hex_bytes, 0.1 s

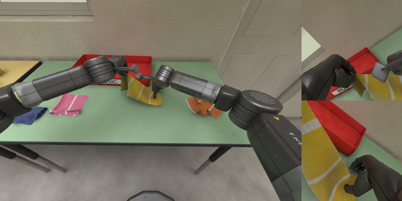R 21 489 509, -10 99 0, 1 0 100, 47, tips 15 16 124, 21 78 125, 4 77 125, -13 78 122, -28 80 110. L -123 344 492, 6 91 41, -2 41 -91, 0, tips 16 -44 123, 22 -55 126, 4 -54 124, -13 -49 121, -28 -52 109. Base. Head 0 40. Camera 513, 0 74 68, 100 0 0

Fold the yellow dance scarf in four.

7FD80480A80080080082D800800800800800800800800800800800800800800800800800800800800800FFF800800800800800800800800800800800800800800800800800800800800
